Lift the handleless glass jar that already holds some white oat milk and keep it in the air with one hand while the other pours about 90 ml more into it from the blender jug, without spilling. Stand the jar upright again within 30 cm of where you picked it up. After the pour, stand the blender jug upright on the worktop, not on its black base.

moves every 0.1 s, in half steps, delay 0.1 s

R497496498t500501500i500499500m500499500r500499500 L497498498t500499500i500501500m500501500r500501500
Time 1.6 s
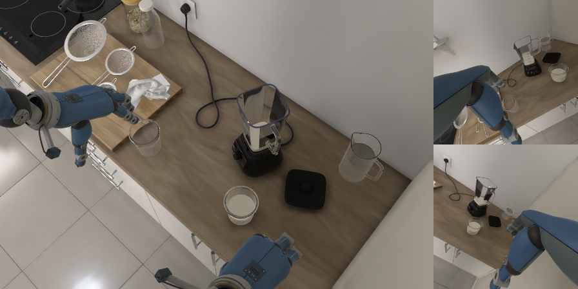C561 R510747300500600500567500574154t526483696i537667699m507668700r478668694e456588227 L415745392500600500433500426154t526517696i537333698m507332700r478331694e346588328

R495500501501498498500t500509502i500491501m500491500r500491500 L500498500499498497500t500496501i500504501m500505500r500505500
R494504506500494496500t500511502i500488501m500488500r500488500 L508502502499496495500i500505501
R491514515500486493500t500509501i500488501m500488500r500488500 L521506508497492489500t500493501i500507501m500505500r500505500
R488524528500478488500i500495500m500495500r500495500 L537514515495488481500t500494501m500505500r500505500
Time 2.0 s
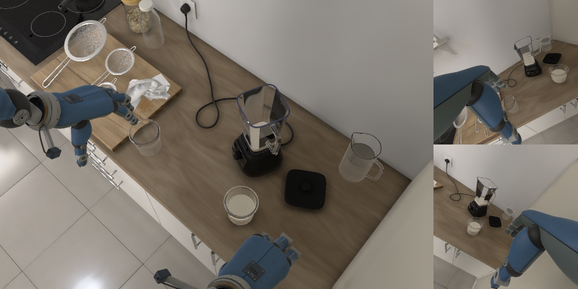C561 R510748300501600500565499576136t527493698i537654700m507656700r478657694e457589227 L417745392502600499434501425148t527512698i537339700m507337700r478337694e346589330

R481536540500470484500t500503500i500497500m500496500r500496500 L554520523493484473500t500497501i500501500m500501500r500505500
R478546550501462479500t500499500i500501500m500499500 L568526526492480467500t500491502i500503501m500503500
R476552553503456476500t500509501i500495500m500496500 L576528529490476462500t500499500i500499500m500501500
R475556555504454474500t500503500i500499500m500499500 L580530529491476460500t500493501i500504501m500503500
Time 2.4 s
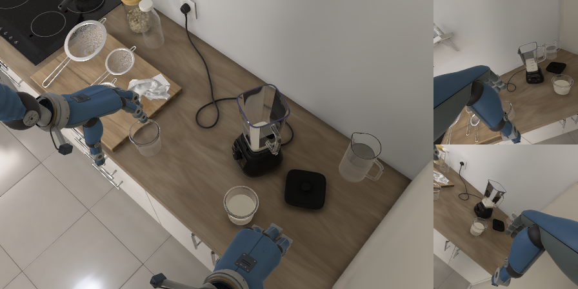C561 R508755307511599501551494586131t527496698i537652700m507653700r478653694e462593233 L427749395516599496442506419136t527504699i537343701m507341699r478341694e346594342

R475556555504452474500t500509501i500495501m500497500 L581530527489474459500t500488501i500508501m500504500
R475558555504452474500t500498499i500502500m500501500 L584532527490474457500t500482502i500511501m500506500
R475558555503452476500 L584532527490474457500t500507499i500496499m500499500
R475558555503454476500t500496499m500501500 L584534527490474457500i500492498
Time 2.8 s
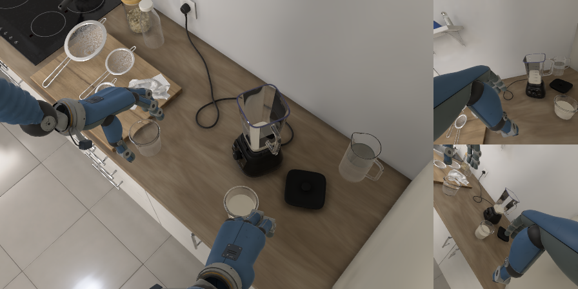C561 R506762315522597505530488595124t527501699i537650700m507651700r478653694e467599240 L440753399534594495453512412117t527492700i537352701m507346699r478341694e347601354

R475558555503454476500 L586534528490474457500m500497500
R477558554503454476500 L586534528489474456500
R477558554503452476500 L586534528489474456500t500502499
R477558554503452476500 L587534526489474456500
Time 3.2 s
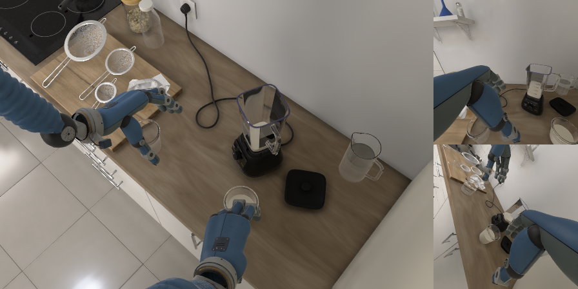C561 R503772325534593513501486599127t527498698i537651700m507652700r478653694e473610252 L456759404556583496471515406139t527508698i537342699m507342699r478341694e350619372

R477558554504452474500 L586536523489474456500
R478560552504452474500 L588536524490474457500
R479560551504452474500 L588536524490474457500
R481560552503452476500 L589536522490474457500
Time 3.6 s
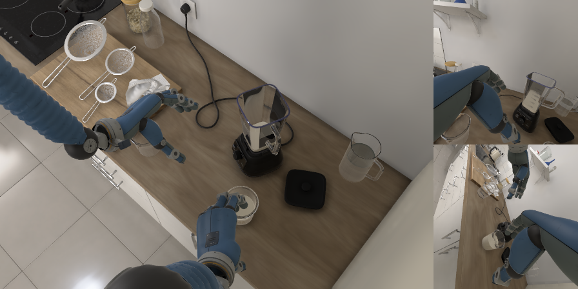C561 R501781334542588524474487596128t527498698i537651700m507652700r478653694e476620262 L470764408572570501487514402140t527508698i537342699m507342699r478341694e356636382

R481560552503452476500 L589536522490474457500
R481558552503454476500 L590538521490474457500
R481558552504454474500 L590538521490474457500
R481558552504454474500 L590538521490476457500
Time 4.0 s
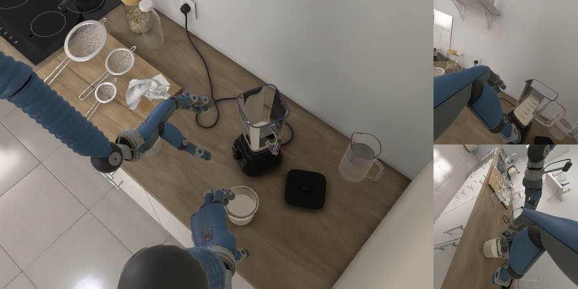C561 R499790343545582535450491586128t527498698i537651700m507652700r478653694e477630270 L485769412584553508503510401140t527509698i537342699m507342699r478341694e365656386

R482556550503454476500 L587534519489476459500
R482552545503458479500 L580532517492478463500
R486542536501466482500 L566524514493480468500
R489530526501476487500 L548518510495486476500
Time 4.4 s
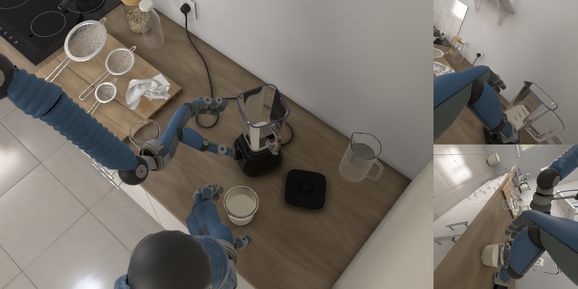C561 R496799351546576546431498572128t527498698i537651700m507652700r478653694e477640277 L498774416592537516516503401140t527509698i537342699m507342699r478341694e373674384

R494516515501484491500 L530508501497490485500
R493506508 L512502500
hold
hold
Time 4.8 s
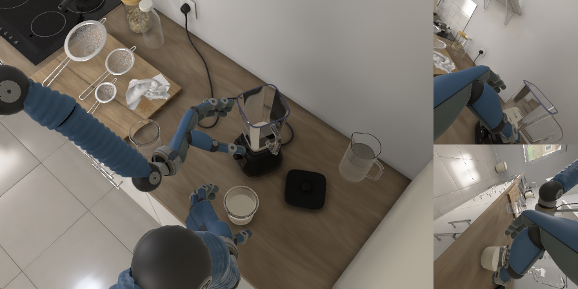C561 R496801353545574549426501567128t527498698i537651700m507652700r478653694e477643279 L502775417593531519520500402140t527509698i537342699m507342699r478341694e376680383

hold
R498498499
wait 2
R497494498 L498494496
L498492496
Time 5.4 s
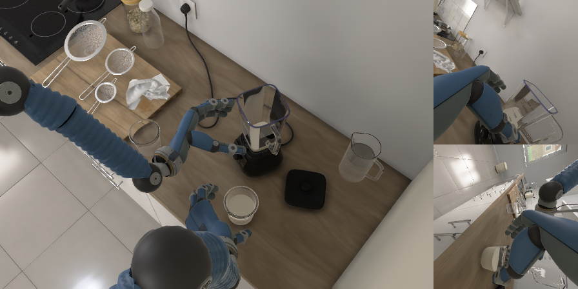C561 R496801353545574549426500567128t527498698i537651700m507652700r478653694e477643279 L502775417593531519520500402140t527509698i537342699m507342699r478341694e376680383

hold
hold
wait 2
R500502500 L503498499
R504506505 L507500500
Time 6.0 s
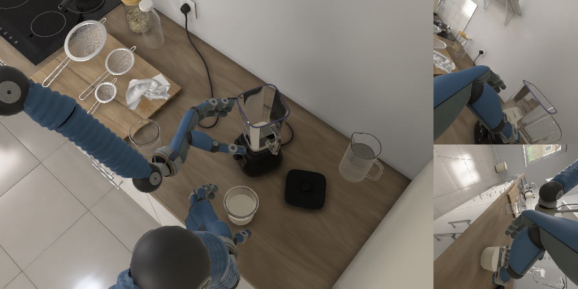C561 R496801353545574549426500567128t527498698i537651700m507652700r478653694e477643279 L502775417593531520520500402140t527509698i537342699m507342699r478341694e376680383

R510516511 L518502501
R517526519 L528506503
R521538527 L541508506
R526546531 L547510507
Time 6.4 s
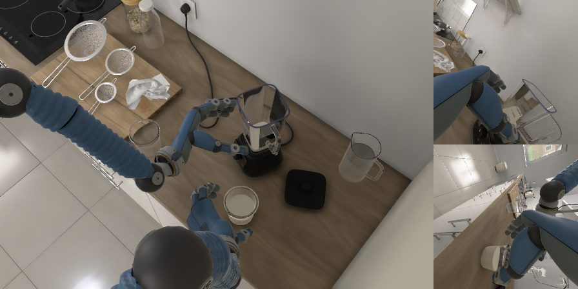C561 R498804355545574549426501567128t527498698i537651700m507652700r478653694e478647280 L506776417593531519520500402140t527509698i537342699m507342699r478341694e378682381

R529548533 L550512506
R529546533 L546512504
R527542530 L541510506
R521536527t500503500i500497500m500497500r500497500 L535508504t500497500i500503500m500503500r500503500
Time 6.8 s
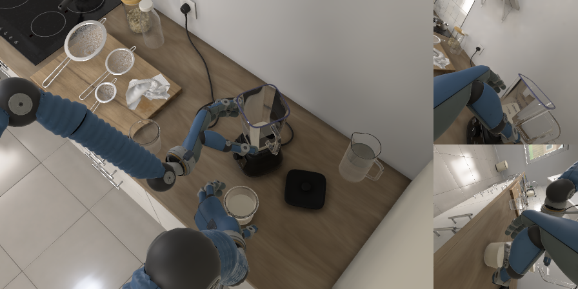C561 R502811360545575549426501567128t527498698i537651700m507652700r478653694e481655282 L514778418593531519520500402140t527509698i537342699m507342699r478341694e382687377

R518530520t500507501m500498500 L527506505t500493501i500505501m500502500
R513524517t500503500i500498500m500497500r500497500 L521504503t500496500i500504500m500503500r500503500
R509516512t500504500i500498500r500496500 L515502502t500495501i500504501r500504500
R505510508t500515501i500492501m500495500 L509500501t500484502i500509501m500506500r500503500
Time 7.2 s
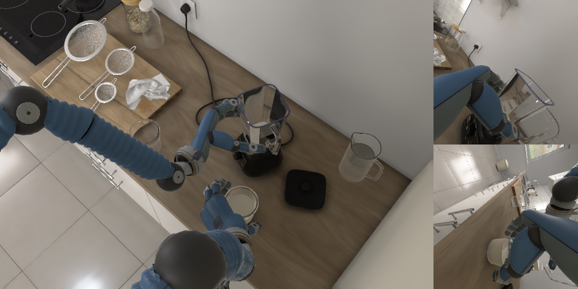C561 R506817364545575549426500567120t527503698i537649700m507649700r478650694e482661283 L519780419593531519520500402131t527503698i537347700m507345699r478345694e384690375

Rt500502500i500499500m500499500 Lt500497500i500502500m500501500
Rt500513500i500492500m500495500 Lt500489500i500506500m500504500
Rt500492499i500502499m500499500 L497496501t500509498i500495499m499500500
Rt500499499i500499499m500496500r500496500 Lt500503499i500501499m500504500r500505500
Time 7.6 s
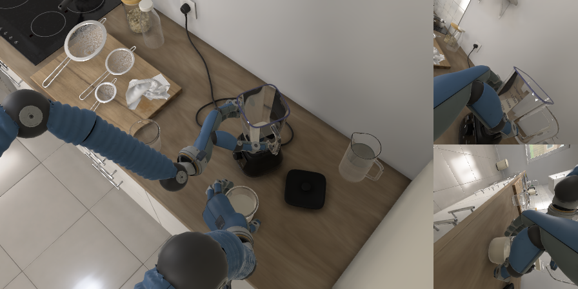C561 R507818365545574549426500567109t527511699i537644700m507647700r478647694e482662283 L520780419593531519520500402119t527495699i537352700m507348699r478347694e385691375

Rt500501500i500496500m500495500r500495500 Lt500506499i500502499m500505500
Rt500503500i500495500r500495500 Lr500505500
Rt500504500i500494500m500495500r500495500 Li500506500m500505500r500505500
Rt500503500i500495500m500495500r500495500 Li500507500m500505500r500505500
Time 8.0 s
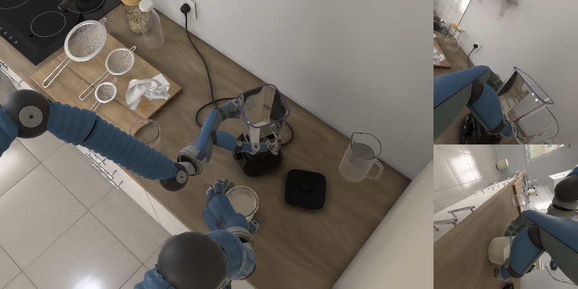C561 R507818365545574549426500567102t527512698i537639700m507640700r478642694e482662283 L520780419593531519520500402119t527499698i537355699m507354699r478352693e385691374

Ri500495500m500495500r500495500 Li500507500m500505500r500505500
Rt500503500i500495500m500495500r500495500 Li500506500m500505500r500505500
Rt500503500i500495500m500495500r500495500 Li500502500m500505500r500505500
Rt499503500i500495500m500495500r500495500 Lm500505500r500505500
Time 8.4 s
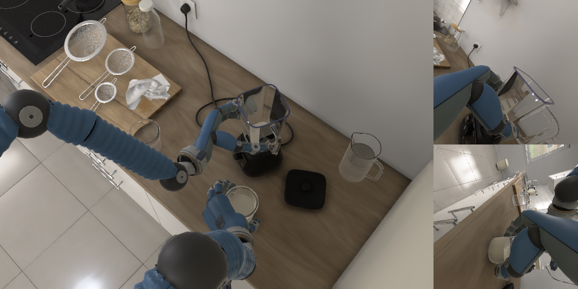C561 R507818365545574549426500567092t527516698i537632700m507634700r478635694e482662283 L520780420593531520520500402112t527499698i537362699m507360699r478359693e385691375

Rt499503500i500495500m500495500r500495500 Lm500505500r500505500
Rt500503500i500501500m500501500r500495500 Lm500505500r500505500
Rt500504500i500502500m500502500r500495500 Lm500505500r500505500
Rt500505500i500496500m500498500r500495500 Lm500505500r500505500
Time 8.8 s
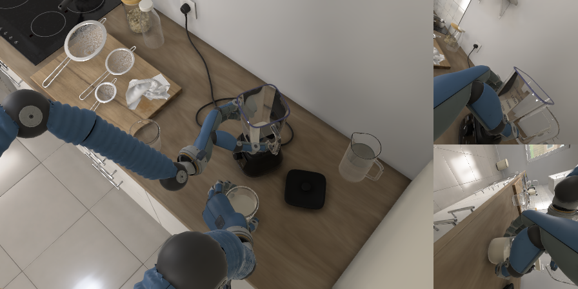C561 R507818365545574549426501567087t526518698i537630700m507632700r478629694e482662283 L520780420593531519520500402109t527499698i537362699m507366700r478365693e385691375

Rt501517498i500488499m500492499 Lt500496500i500503500m500501500
Rt502530496i500481498m500489498 Lt500485501i500509500m500503499
Rt502533495i500481498m500489498r500495499 Lt500473501i500515500m500506499
Rt502535494i500479497m500487498 Lt501466499i500520499m500509498
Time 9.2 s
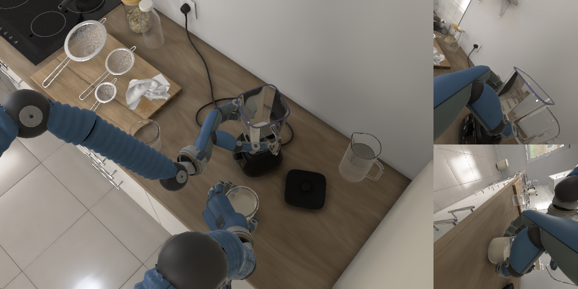C561 R507818365545574549426501567082t527521698i537628700m507630699r478626694e482662283 L520780420593531520520500402102t527494698i537364699m507368699r478369693e385691375

hold
Ri499479497 Lt502467498i500523498m500513498r500504500
Li500524498
hold
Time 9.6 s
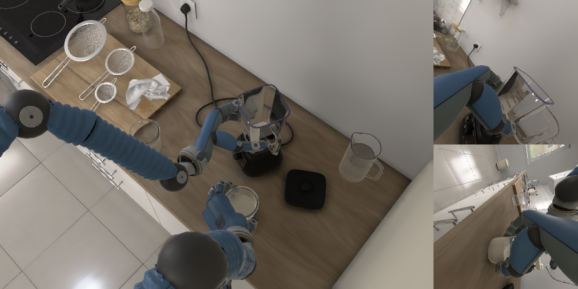C561 R507818365545574549426501567081t527522698i537628699m507630700r478625693e482662283 L520780419593531520521500402099t527491698i537364699m507368699r478371693e385691374

hold
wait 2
R494494499
L494496499
hold
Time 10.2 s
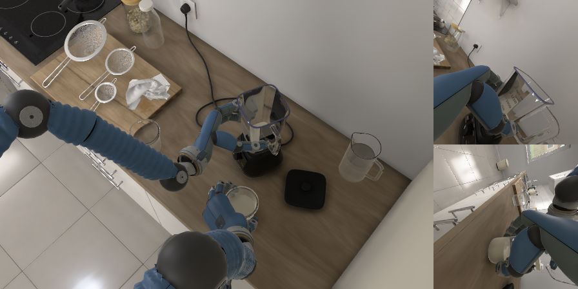C561 R507818365545574549426501567081t527522698i537628699m507630700r478625693e482662283 L520780419593531520521500402099t527492698i537364699m507369699r478373694e385691374

hold
hold
R493488500 L494488499
R492480502 L494480499
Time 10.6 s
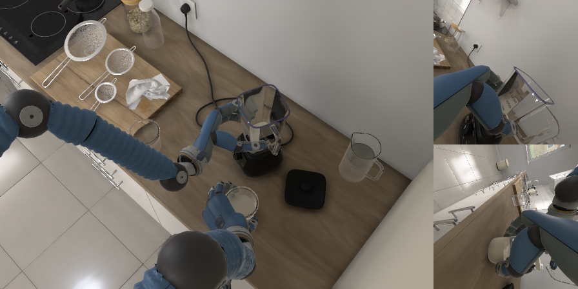C561 R507818365545574549426501567081t527521698i537628699m507630700r478625693e482662283 L520780419593531520520500402099t527492698i537364699m507368699r478373694e385691375

R488464505e504490493 L494464499
R487450506t499535494r500496500 L496446500
R485438505502496501500 L489434498502504501500r500505500
R483430501502488501500 L481426496503508502500
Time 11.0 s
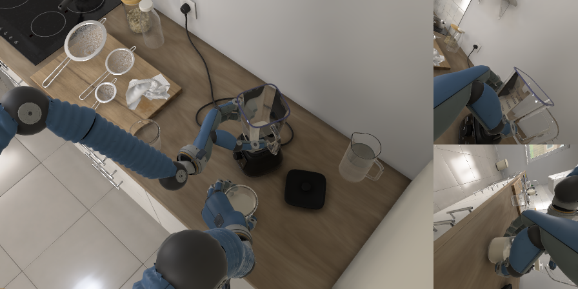C561 R505814366545574549426501567081t528521698i537628699m507629700r478624693e481657282 L519777419593532520521500402099t525492698i537365699m507368699r478373694e384686376

R484434495500478500500 L467436492509518505500
R485442491500468500500 L456450488513526510500t505466498r500503500
R489454484500460500500 L444468485517534515500
R491462481500454500500 L434480482520540517500r500501500
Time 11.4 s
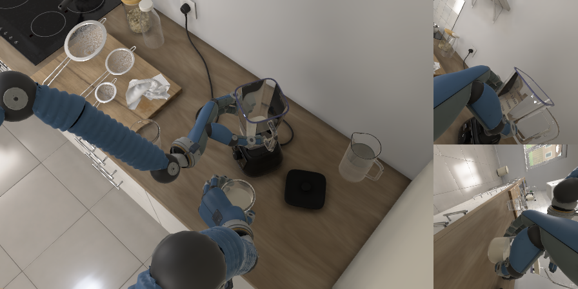C561 R503805365539574554419500558081t528521698i537628699m507629700r478624694e482651278 L515768418593534514512506401099t525492698i537365699m507369699r478374694e378675380

R493466477500450500500t498535494r501496499 L431484480522542518500
R494468475500448500500 L427488478521544519500
R494468475500448500500 L424488479521546519500
R494470475500448500500 L424488479521546519500
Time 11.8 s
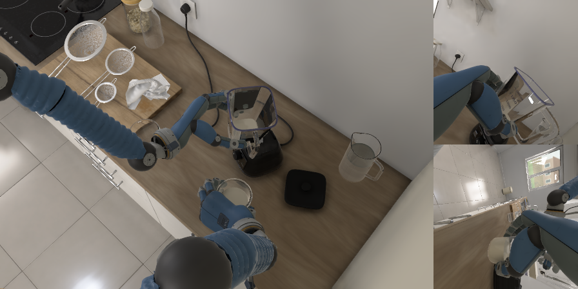C561 R501801364526574562408500538081t528521698i537628699m507629700r478624693e484650277 L507767415591541500493516402099t526492698i537365699m507369699r478374694e371668385

R491470476498448499500 L425488477523546520500
R491470476498448499500 L425488477523544520500
R493470477498448499500t497535494r500496500 L426490475523544520500
R493470477498448499500 L428488476523544520500
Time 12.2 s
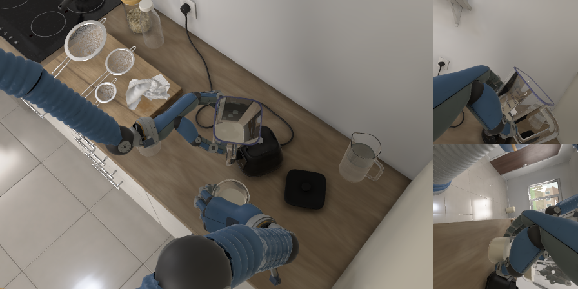C561 R499797361507574567401500511081t528521698i537628699m507629700r478624693e483652278 L496767411584552485468525409099t526492698i537365699m507369699r478374694e361660389

R494470478499448497500 L429488474523544520500
R493470480501448498500 L432486474523544520500
R493468480501450498500 L439482473525538521500
R492468482500450500500 L449478472529532522500t505466498r500502499
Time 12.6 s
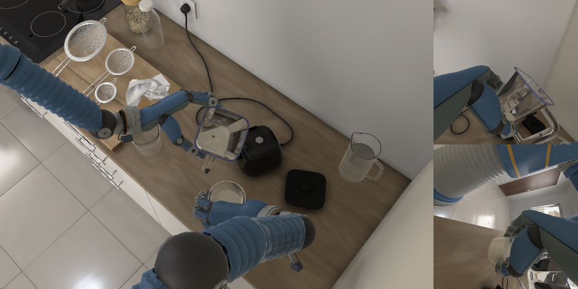C561 R497792357486574566402500480081t527521698i537628699m507629700r478624694e482658281 L484767406572564474444532424099t526492698i537365699m507369699r478374694e348651393

R492470482500454500500 L467470469534522520500
R494474483501458498500 L484462465543516518500
R495478485501468498500 L498458460545510518500
R495484488501476498500 L507454457548504517500
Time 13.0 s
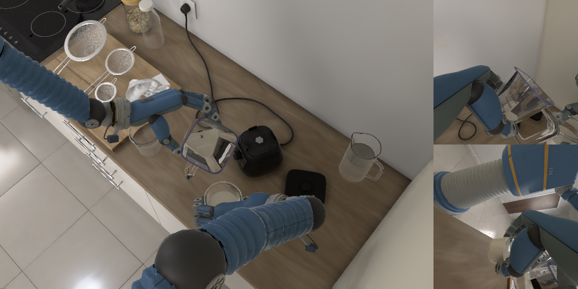C561 R495788355471574560410500456081t527521698i537628699m507629700r478624694e481663283 L478764403562575479432539438099t527492698i537365699m507369699r478374693e351639386

L511456458546502516500
L510458459543502514500
L507466469535502511500
L503474479525502508500
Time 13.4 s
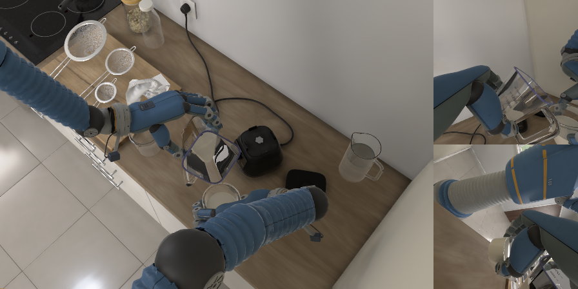C561 R495787354466574557414500449081t527521698i537628699m507629700r478624694e481664284 L479759398556583497428547449099t528492698i537365699m507370699r478374693e364627369

L501482487
hold
Rt497535494m501488498 L497492498502500501500
hold
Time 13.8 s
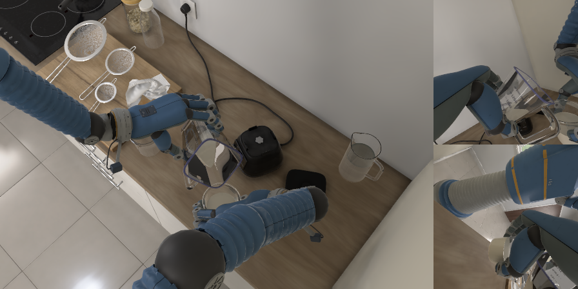C561 R495787354466574558414500449081t527521698i537628699m507629700r478624694e481664284 L479757397554584504427550453099t528492698i537365699m507370699r478375693e367624364

L497492498t501466498i499522498
hold
hold
hold
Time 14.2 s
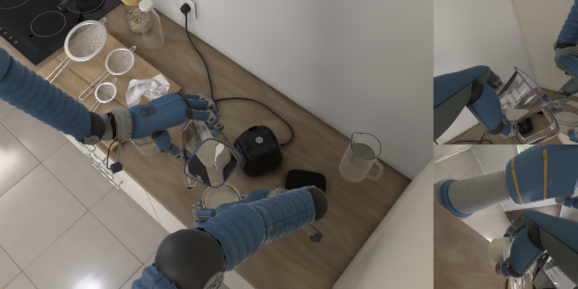C561 R495787354466574558414500449081t526521698i537627699m507629700r478624694e481664284 L479757397554584504427549453099t528492698i536365699m507370699r478375693e367624364

L498492496
L499492495
hold
hold
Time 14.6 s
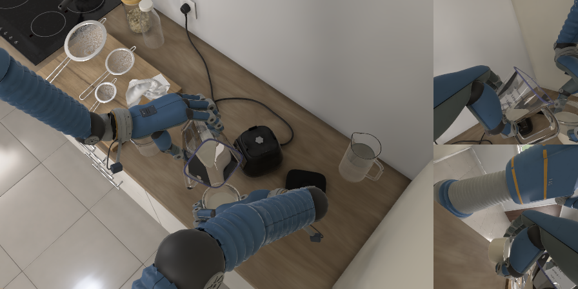C561 R495787354466574558414500449081t526521698i537627699m507629700r478624694e481664284 L479757397554584504427549453099t528492698i536365699m507370699r478375693e368624364

hold
hold
L498492496503500499500
L500488493506500501500
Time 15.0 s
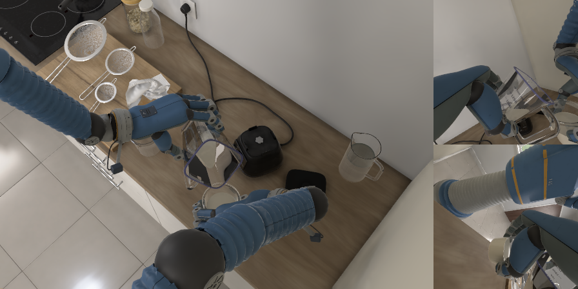C561 R495787354466574558414500449081t526521698i537627699m507629700r478624694e481664284 L480757396554584504427549453099t528492698i536365699m507370699r478375693e368624364

L500484488511500502500t500466498
L502476485516500505500
L501474482520502505500
L501472482522502506500
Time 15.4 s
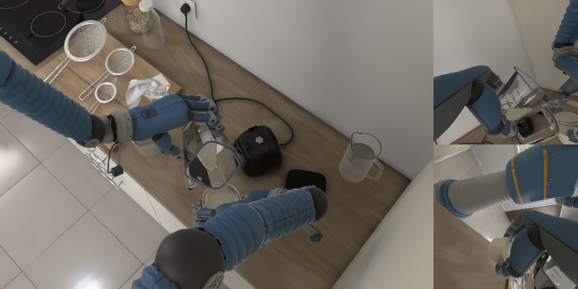C561 R495787354466574558414500449081t526521698i537627699m507629700r478624694e481664284 L480756396553584509426551456099t527492698i536365699m507369699r478374693e371621358

L500474484522502506500
L500476488519500504500
L500480488516500505500
L498484492511500504500
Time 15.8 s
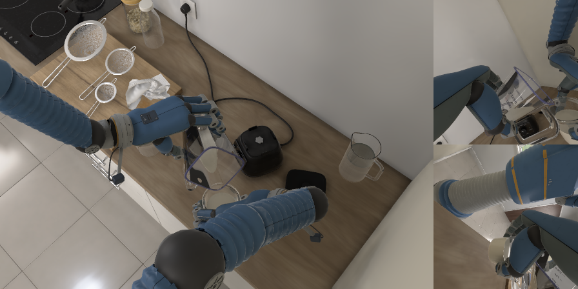C561 R495787354466574558414500449081t526521698i537627699m507629700r478624694e481664284 L481753394551584518425554462099t527492698i536365699m507369699r478374693e375619349

L498482492511500504500
L498482492510500503500
L497484489510500503500e516508489
Rt503536494i500478497m500486498 L497484489508500502500e507506500
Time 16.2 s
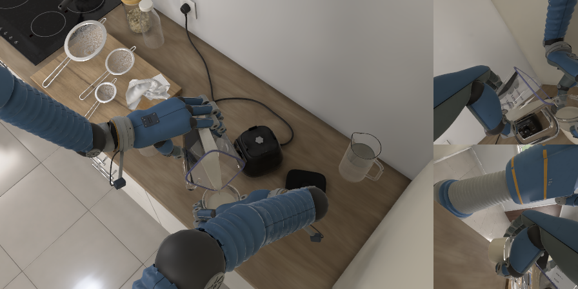C561 R495787354466574558414500449081t526521698i537627699m507629700r478624694e481664284 L481751393549584523423554466099t527492698i536365699m507369699r478374693e378617344

L498484492508500502500e499508513
L497486494506500501500e494510522
hold
Rr500495499
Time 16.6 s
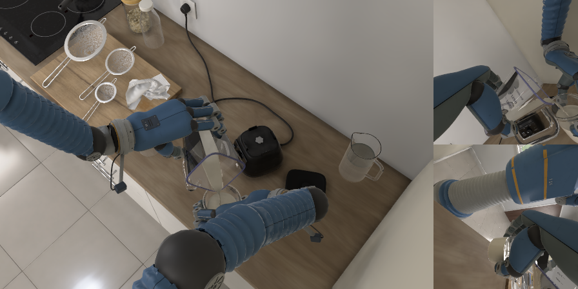C561 R495787354466574558414500449081t529521698i537627699m507628700r478623694e481664284 L481750392548583527423555468099t527492698i536365699m507369699r478374693e377616344

hold
hold
hold
hold
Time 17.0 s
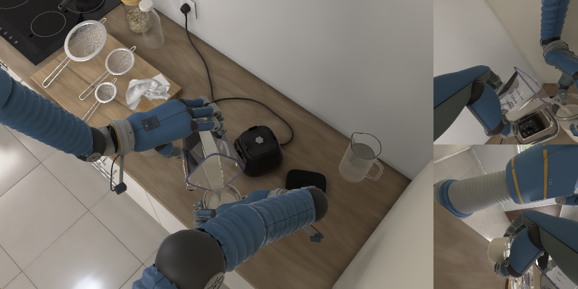C561 R495787354466574558414500449081t530521698i537627699m507628700r478622694e481664284 L481750392548583527423555468099t527492698i536365699m507369699r478374693e377616345

hold
L495492501
hold
hold
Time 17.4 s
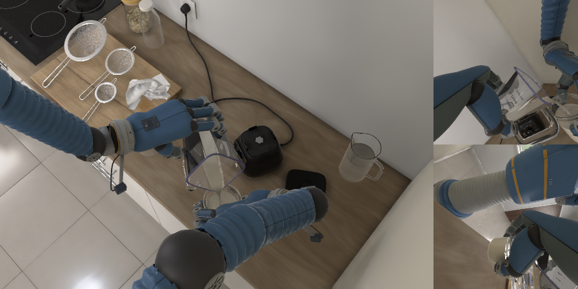C561 R495787354466574558414500449081t530521698i537627699m507628700r478622694e481664284 L481750392548583527423555468099t527492698i536365699m507369699r478375693e376616345

hold
hold
hold
hold
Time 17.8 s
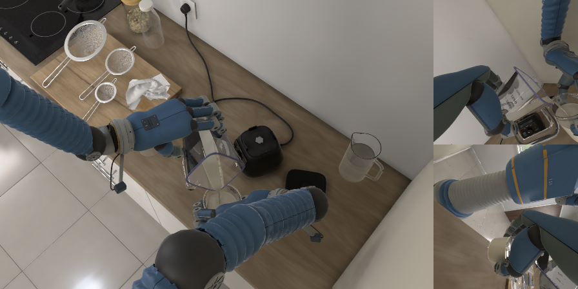C561 R495787354466574558414500449081t530521698i537627699m507628700r478622694e481664284 L481750393548583527423555468099t527492698i536365699m507369699r478374693e376616345

hold
hold
hold
hold
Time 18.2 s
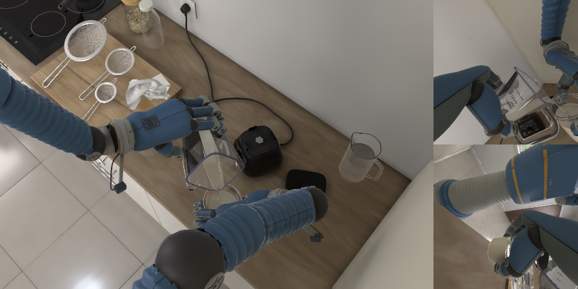C561 R495787354466574558414500449081t530521698i537627699m507628700r478622694e481664284 L481750392548583527423555468099t527492698i536365699m507369699r478374693e376616345

hold
hold
hold
hold
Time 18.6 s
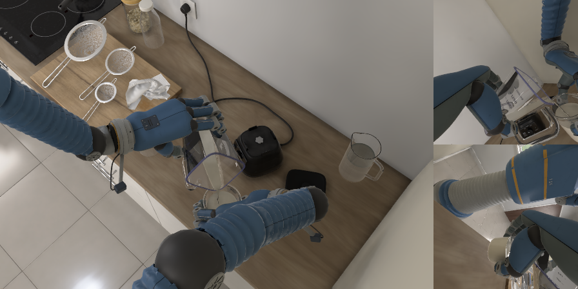C561 R495787354466574558414500449081t530521698i537627699m507628700r478622694e481664284 L481750392548583527423555468099t527492698i536365699m507369699r478374693e376616345

hold
hold
hold
Lt500466498i501522498r500501501
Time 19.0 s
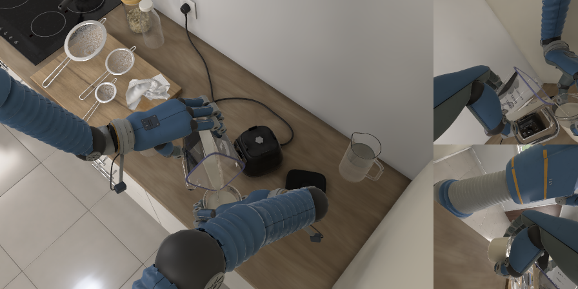C561 R495787354466574558414500449081t530521698i537627699m507628700r478622694e481664284 L481750392548583527423555468099t527492698i536365699m507369699r478374693e376616345

hold
hold
Lm501511498r500499500
hold
